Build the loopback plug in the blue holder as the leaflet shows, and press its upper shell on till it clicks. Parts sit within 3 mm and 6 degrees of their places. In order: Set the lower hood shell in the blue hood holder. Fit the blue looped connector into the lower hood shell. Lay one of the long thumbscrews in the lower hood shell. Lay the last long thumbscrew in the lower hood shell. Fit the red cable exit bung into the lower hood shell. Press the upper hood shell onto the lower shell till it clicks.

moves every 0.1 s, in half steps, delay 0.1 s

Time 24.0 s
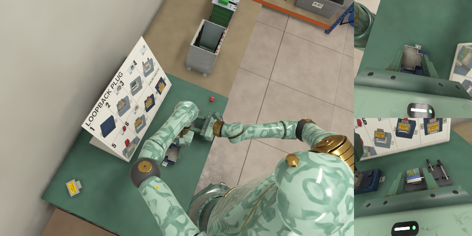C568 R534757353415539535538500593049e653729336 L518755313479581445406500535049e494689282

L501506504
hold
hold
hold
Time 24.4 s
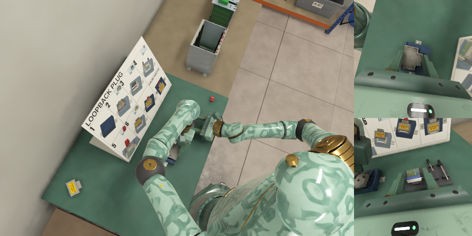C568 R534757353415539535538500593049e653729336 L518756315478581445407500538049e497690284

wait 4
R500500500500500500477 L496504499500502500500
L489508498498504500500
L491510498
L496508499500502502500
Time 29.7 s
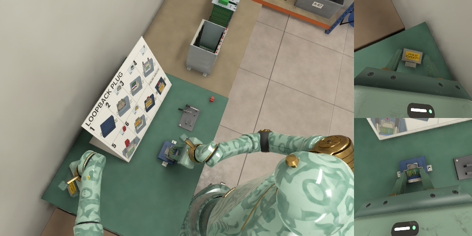C568 R518752316444580523538501592036e612736326 L421759279449581472452500588057e462694225

R500506500 L500500500
R500502500
hold
hold
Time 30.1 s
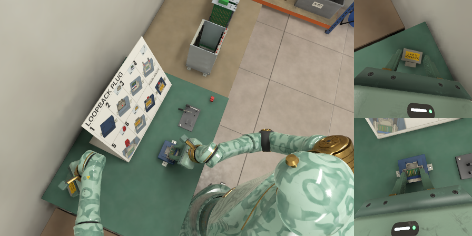C568 R518753316444579523539501592036e613736326 L421759279449581472452500588057e462694225

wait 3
R502506500
R502512500500500498500
R502516500
R502522500499500494500
R502528500
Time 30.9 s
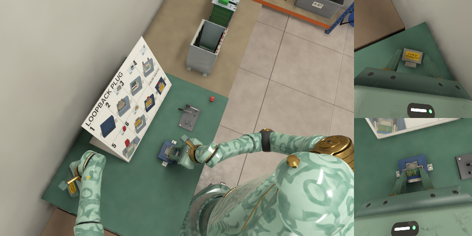C568 R518754316443579523539501592036e613736326 L421759279449581472452500588057e462694225

R502530500
R502532500497498495500
R502530500496498493500
hold
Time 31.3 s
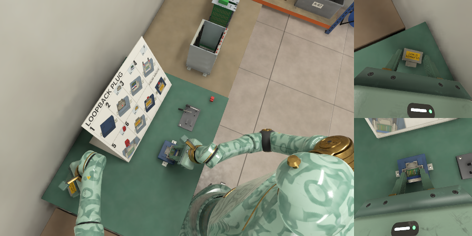C568 R518754316443579523539501592036e614736326 L422759279449581472452500588057e463694225

R502526500
R502518500499500496500
R502510500500500498500
R502504500
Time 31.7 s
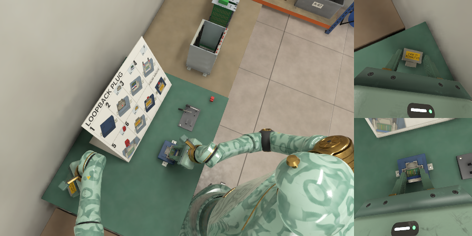C568 R518755316444579522538501592036e613736326 L421759279449581472452500588057e462694225

R502500500500500500500
hold
hold
hold
hold
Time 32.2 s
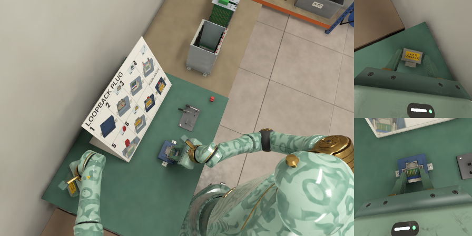C568 R518755316443579522538501592036e614736326 L421759279449581472452500588057e462694225

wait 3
R502500500500500500510
R502500500500500500508
hold
R500500500
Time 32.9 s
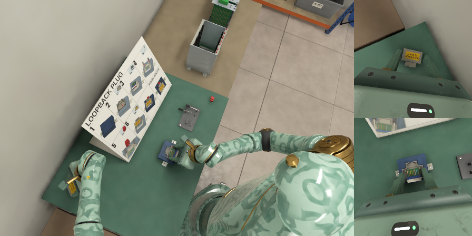C568 R518755316443579522538501592044e614736326 L421759279449581472452500588057e462694225

R500494500
R500484502
R505472521500500498500e497498503
R513462550499500496500
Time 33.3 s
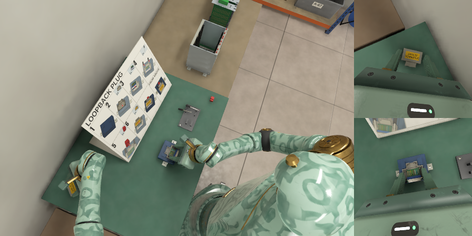C568 R518754316444579522538501592044e613736326 L421759279449581472452500588057e462694225

R519464580499500494500
R523474597498500492500
R526488603496498491500
R529496604496498493500
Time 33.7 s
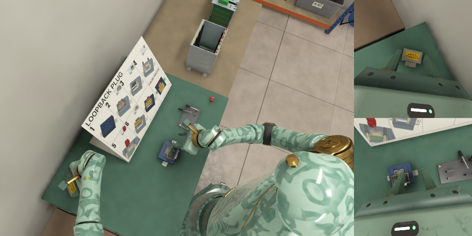C568 R522747331447582521538501592044e615732334 L421759279449581472452500588057e462694225

R527502605496500493500e532474544
R527508605498500492500e527476537
R525518597498500492500e525480531
R525528589499500494500e524482524
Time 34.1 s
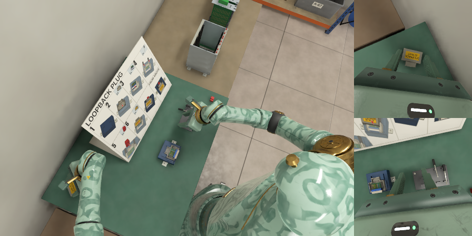C568 R527747353451585519537501593044e622727344 L421759279449581472452500588057e462694225

R519532568499500496500e517490513
R512534538500500498500e511500502
R505528515500500498500
R503518503
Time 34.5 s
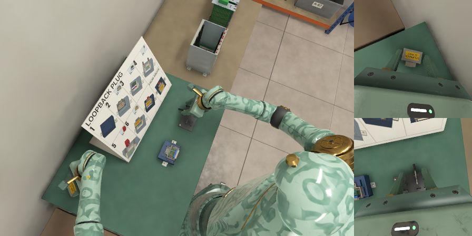C568 R531753367454587518537500593044e625724347 L421759279449581472452500588057e462694225

hold
R502502498
hold
hold
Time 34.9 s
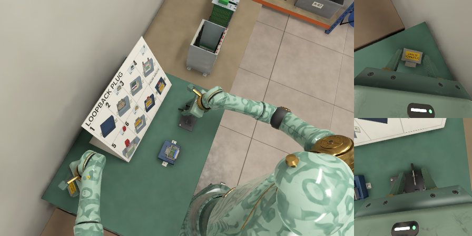C568 R531756368455587518537500593044e626725346 L421759279449581472452500588057e462694225

hold
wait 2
R485500505500500502471
R472504510
R468512513
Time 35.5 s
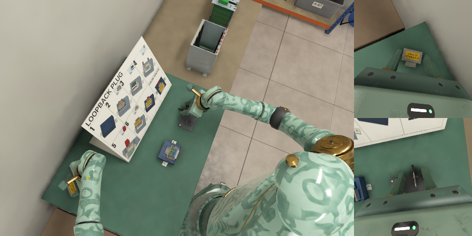C568 R530756368454587518537500593044e625725346 L421759279449581472452500588057e462694225

R472516510502500502500
R479516509
R486514503
R494510501
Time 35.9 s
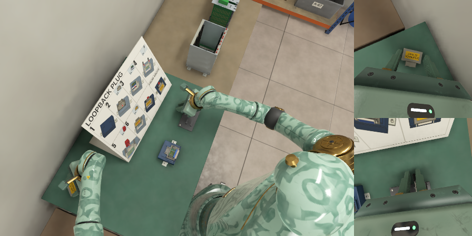C568 R524759371454587519537500593015e620724346 L421759279449581472452500588057e462694225

R498508500
R500508500
R502506500
R502504498
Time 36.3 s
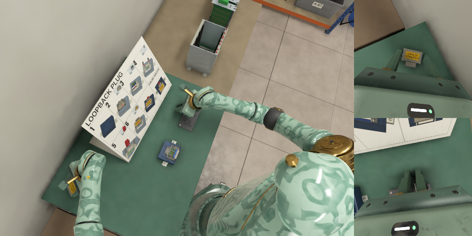C568 R523761371453587519537500593015e619725345 L421759279449581472452500588057e462694225

hold
hold
R500498500
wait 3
R500498500500500500485
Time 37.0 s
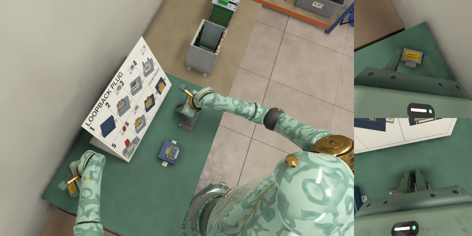C568 R523762371453587519537500593015e619725345 L421759279449581472452500588057e462694225

hold
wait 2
R502498500
R502490498
R499476494
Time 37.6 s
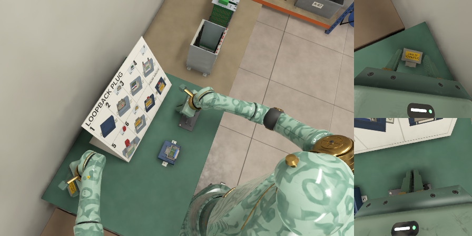C568 R523761371453587519537500593006e619725345 L421759279449581472452500588057e462694225

R491452479501500506500
R487438458504500509500
R479444433505500511500e488512482
R473460414505500511500e481522467
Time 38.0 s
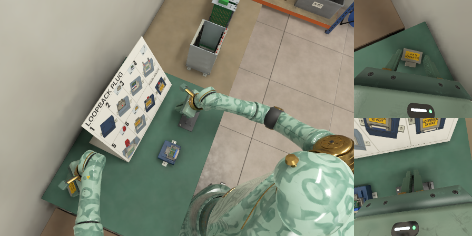C568 R522753366450585520537500593006e619724346 L421759279449581472452500588057e462694225

R469474404505500513500
R467482403505500513500
R468490402505500515500
R468494402507500515500
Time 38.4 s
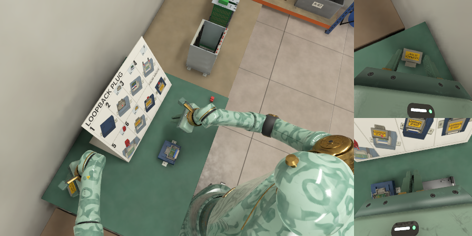C568 R517747350444580522537500593006e615729338 L421759279449581472452500588057e462694225

R468500402507500515500e477528444
R469504404505500513500
R473510412505500511500
R477514423504500509500
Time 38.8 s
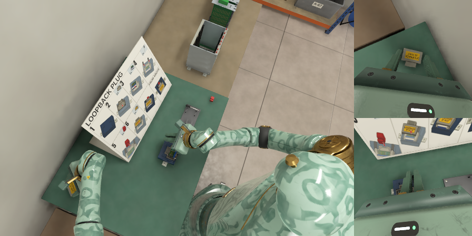C568 R509747328436572526537500593006e610735327 L421759279449581472452500588057e462694225

R486520446501500506500
R491522469501500504500
R497518486
R499510496
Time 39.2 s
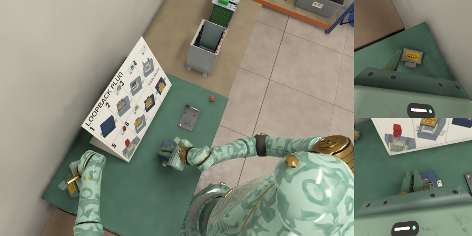C568 R505751316432568528538500593006e608737321 L421759279449581472452500588057e462694225

R502504500
hold
hold
hold
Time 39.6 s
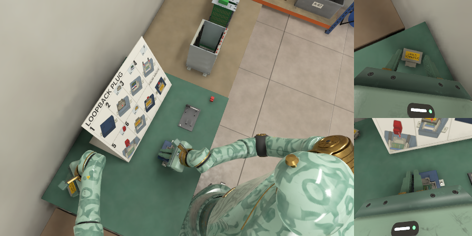C568 R505752315432568528538500593006e608737321 L421759279449581472452500588057e462694225

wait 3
R500504500498502502500
R502508500497502505500
R502510500
R502508500
R502508500
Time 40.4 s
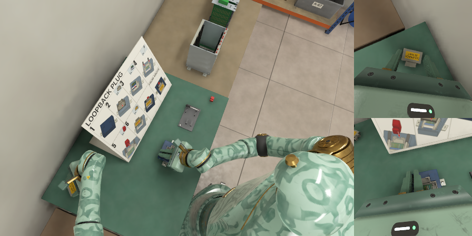C568 R505753315431567527539502592006e609737321 L421759279449581472452500588057e462694225

R502508500
hold
hold
hold
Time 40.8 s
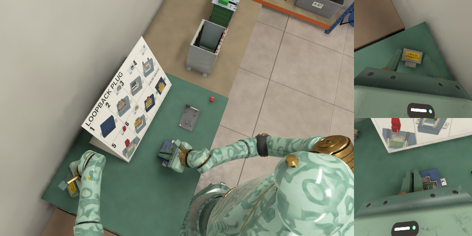C568 R505755315431567527538502592006e610737321 L421759279449581472452500588057e462694225

hold
hold
R500502500500500500520
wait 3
R502492502
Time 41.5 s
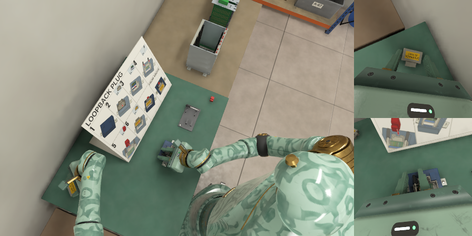C568 R505755315431567527538502592026e610737321 L421759279449581472452500588057e462694225

R503484503
R513472520
R526462545
R542464569502500498500e537492539
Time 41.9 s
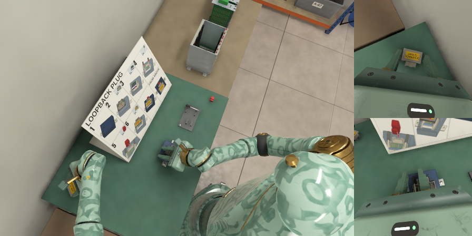C568 R506752317431567527539502592026e610737322 L421759279449581472452500588057e462694225

R551476583e551488548
R556486588e561484554
R557492592e568478557
R557496592e569472555
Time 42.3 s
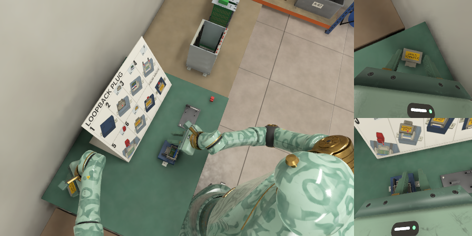C568 R516746333431567528538501592026e620734332 L421759279449581472452500588057e462694225

R555498592500500498500e569466553
R555502590e568464547
R557504592e568462540
R556510588e566462533
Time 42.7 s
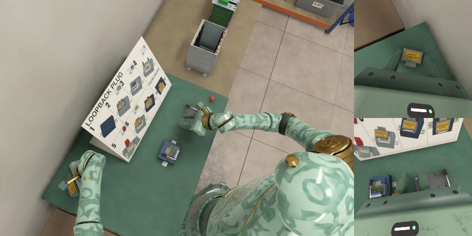C568 R528746352432568527538501593026e635728343 L421759279449581472452500588057e462694225

R552514581e558464524
R540520563e544474515
R525524540e526488507
R513522520e512498499
